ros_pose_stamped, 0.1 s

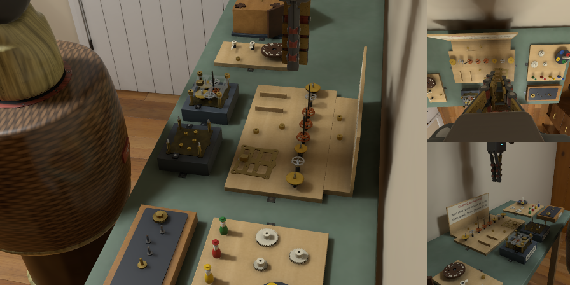R 551 -35 247, -1 -1 -100, -17 -99 2, 12. Camera 499 -851 744, -10 76 -64, 100 6 -8
pose: {position: {x: 0.5515, y: -0.0349, z: 0.2466}, orientation: {x: 0.996, y: -0.085, z: -0.005, w: 0.007}}
gripper: {position: 0.0119}

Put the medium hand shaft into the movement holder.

pose: {position: {x: 0.5775, y: 0.0068, z: 0.2147}, orientation: {x: 0.996, y: -0.091, z: -0.001, w: 0.003}}
